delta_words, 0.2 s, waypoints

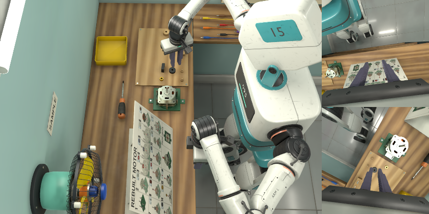R 60 1458 986, 0 100 0, -93 0 -36, 20. L 121 1295 473, 0 100 0, -2 0 -100, 51. Base. Camera 1578, 0 89 46, 100 1 0

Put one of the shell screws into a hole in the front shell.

R right 14 down 19 away 48 ccw 8 L right 0 tipaway 0 B500500500
